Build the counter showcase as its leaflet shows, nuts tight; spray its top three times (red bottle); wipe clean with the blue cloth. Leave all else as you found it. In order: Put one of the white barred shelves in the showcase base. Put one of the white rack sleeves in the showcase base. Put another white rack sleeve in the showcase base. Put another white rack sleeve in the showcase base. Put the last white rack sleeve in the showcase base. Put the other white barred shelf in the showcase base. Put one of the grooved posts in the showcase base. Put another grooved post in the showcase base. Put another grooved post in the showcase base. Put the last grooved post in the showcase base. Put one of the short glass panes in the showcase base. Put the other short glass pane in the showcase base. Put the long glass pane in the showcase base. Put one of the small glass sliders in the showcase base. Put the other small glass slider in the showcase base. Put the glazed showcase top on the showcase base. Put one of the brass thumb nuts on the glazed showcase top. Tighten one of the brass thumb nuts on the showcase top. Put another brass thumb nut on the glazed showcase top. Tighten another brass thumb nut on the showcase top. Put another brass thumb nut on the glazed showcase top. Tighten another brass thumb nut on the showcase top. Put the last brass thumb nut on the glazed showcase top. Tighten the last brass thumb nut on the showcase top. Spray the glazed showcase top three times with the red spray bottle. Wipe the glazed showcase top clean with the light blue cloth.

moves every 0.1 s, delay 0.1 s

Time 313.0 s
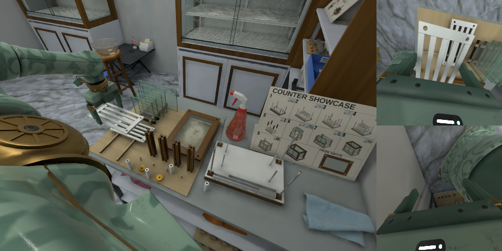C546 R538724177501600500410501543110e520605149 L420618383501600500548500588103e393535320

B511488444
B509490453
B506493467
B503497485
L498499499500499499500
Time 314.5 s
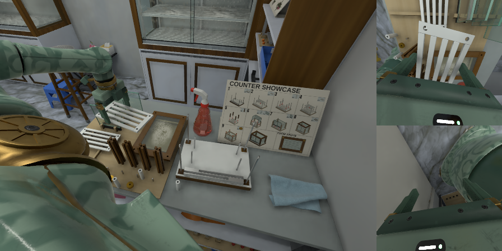C546 R537724178501600500410501543110e519605149 L432614380500600500544500590103e396534322

L552495487499496499500
L552494487500496499500
L552494487500496500500
L553494487499496500500
L553494488499496500500
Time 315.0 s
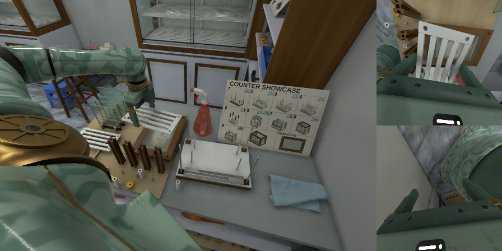C546 R537724178501600500410501543110e519605149 L464611372500600500536500593103e405543332

L552494488500496500500
L552495487500496499500
L552494487500495499500e534515519
L552494487500495500500e539513519
L552494488500496500500e541512517
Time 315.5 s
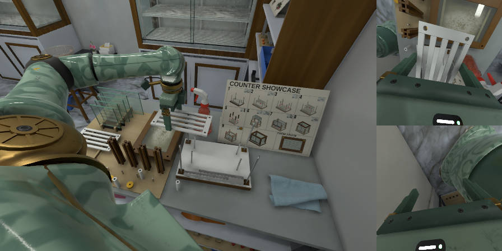C546 R537724177501600500410501543110e519605149 L489609366500600500528500596103e419551341

L552495487500496500500e543509515
L551496487500496500500
L550499488500496500500
L543510489501497499500
L533522491501498499500
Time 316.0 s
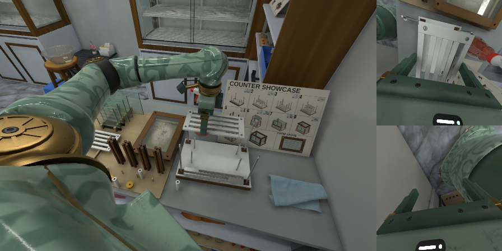C546 R537724177501600500410501543110e519605149 L519609358500600500520500598103e448557349

L519531495
L508536498500499499500
L502538499
L499538499
L498533500
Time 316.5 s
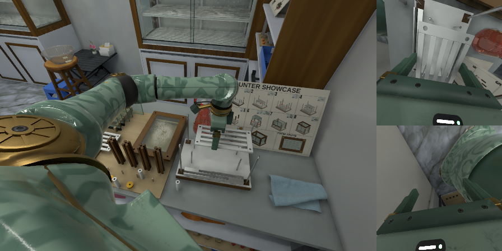C546 R537723177501600500410501543110e519605149 L525628357500600500518500598103e454567346

L498525500
L498514500
hold
hold
hold
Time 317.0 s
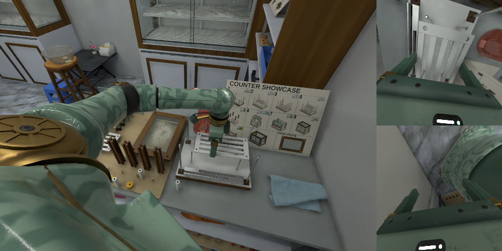C546 R537724177501600500410501543110e519605149 L525635357501600500518500598103e454571345

L495500500
L490500500
L489500500
L491501500
L496502500
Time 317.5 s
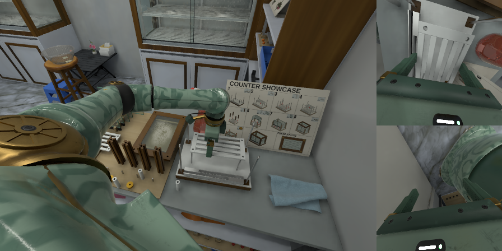C546 R537724177501600500410501543110e519605149 L521636357501600500518500598103e450570345

L499503500500500501500
L500504500
L500506500
L499514499
L500522499
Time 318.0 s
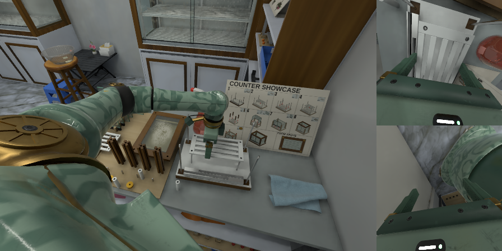C546 R537724177501600500410501543110e519605149 L521639357500600500518500598103e451571344

L500527500
L499530500
L500527500
L500522500
L500515500
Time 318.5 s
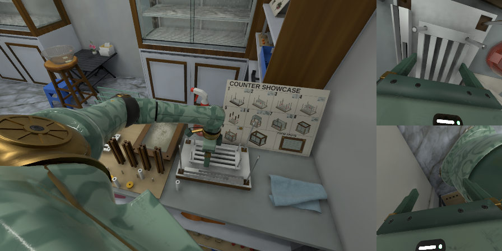C546 R537724177501600500410501543110e519605149 L521655357499600500518501598103e454579341

L500508500
L500503500
L499501500500501500500
hold
hold
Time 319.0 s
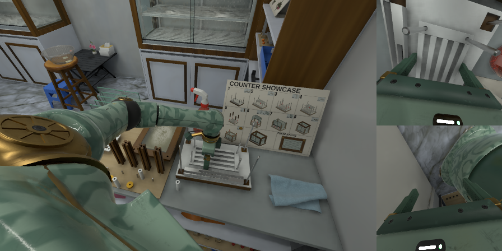C546 R537724177501600500410501543110e519605149 L521657357500600500519500598103e454580340

L500500500500500500510
hold
hold
L500500499
L500497499
L500485499
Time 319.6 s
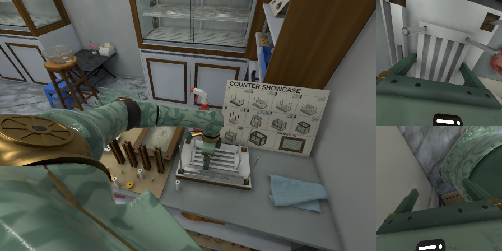C546 R537724177501600500410501543110e519605149 L521657357500600500518500598110e454580340

L499471499500498500460
L495460494500493501460
L492454488500489501460
L491459488500488500460
L492466488499487500460
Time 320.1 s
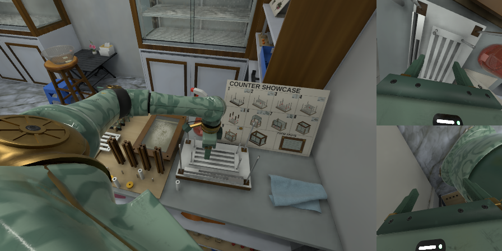C546 R537724177501600500410501543110e519605149 L518638354500600501507499600055e448572344

L489467484499483501500
L486465479499479501500
L482462475499475500500
L480461473500472500500
L479462471499470501500
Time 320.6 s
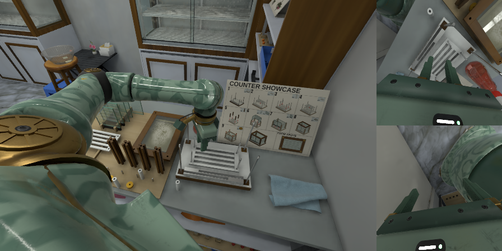C546 R537724177501600500410501543110e519605149 L510619343501600501469499595030e439562346

L479466470499470501500
L480479472499472501500
L481495474499474501500
L483515478499478501500
L486533482499482501500
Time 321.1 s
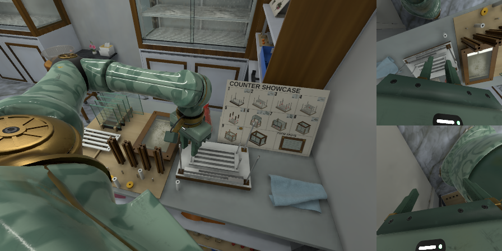C546 R537724178501600500410501543110e519605149 L499609328500600501426500567030e429552345

L490545486500486501500
L492549490500490500500
L494549493500494500500
L496546496500497499500
L498537498
